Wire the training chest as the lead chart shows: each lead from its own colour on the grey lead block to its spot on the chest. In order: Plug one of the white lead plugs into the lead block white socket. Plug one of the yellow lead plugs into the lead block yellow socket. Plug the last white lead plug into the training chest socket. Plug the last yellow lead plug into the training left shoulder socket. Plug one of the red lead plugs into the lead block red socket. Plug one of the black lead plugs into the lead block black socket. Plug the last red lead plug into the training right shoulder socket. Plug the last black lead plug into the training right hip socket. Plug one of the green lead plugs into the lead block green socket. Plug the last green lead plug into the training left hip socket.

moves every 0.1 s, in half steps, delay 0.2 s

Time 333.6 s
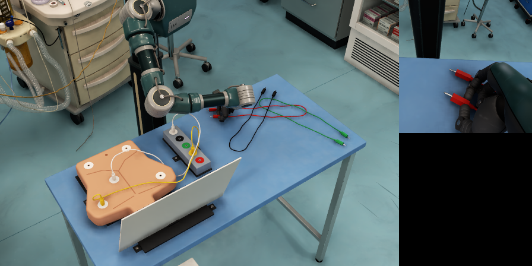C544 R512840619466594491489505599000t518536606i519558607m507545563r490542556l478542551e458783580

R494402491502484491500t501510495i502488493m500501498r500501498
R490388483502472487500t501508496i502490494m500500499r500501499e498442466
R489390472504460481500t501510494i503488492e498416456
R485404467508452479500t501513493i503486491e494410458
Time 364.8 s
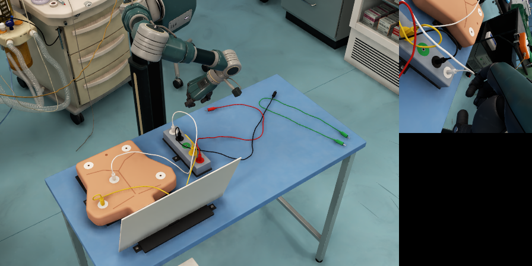C544 R491802597489593534410505458012t518528607i517566608m507543574r490540566l478539560e456712567

R516508539469550495500
R516510539470550497500
R515512541473552500500
R515514541474552501500
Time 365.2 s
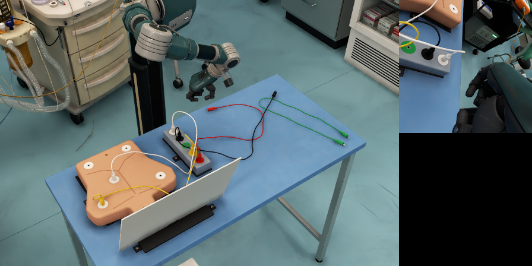C544 R495803604503599514401505489012t518528607i517566608m507543574r490540566l478539560e460713568

R515516541475552504500
R518518540476552505500
R518522540480554507500
R518524540481554509500
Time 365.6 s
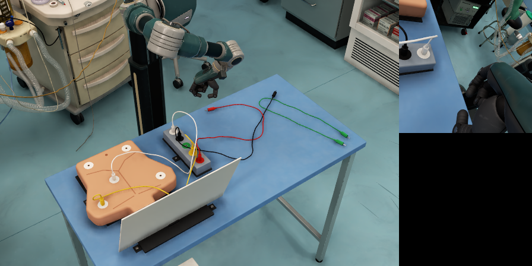C544 R498806611503600493403505524012t518528607i517566608m507543574r490540566l478539560e469713572

R518528540483554510500e540520517
R518532543486556509500e537522517
R518538543488556509500e530528513
R518546540491556508500e522540507
